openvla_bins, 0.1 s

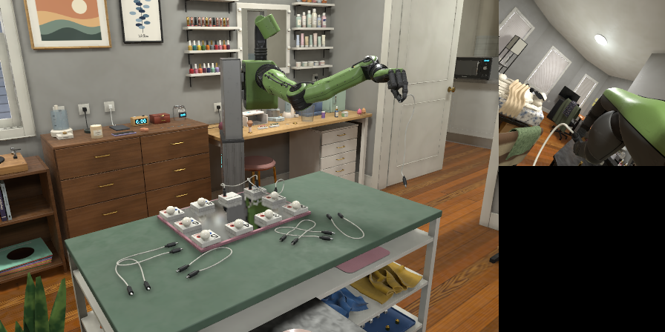R 500 -227 1300, 12 92 -38, 12 -39 -91, 0, tips 13 37 124, 16 59 125, 7 44 65, -10 42 58. Base. Camera 1415, -2 -96 -29

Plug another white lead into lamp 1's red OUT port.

128 128 128 128 128 128 0 128 128 128 128 128 128 128 128 128 128 128 128 128 128 128
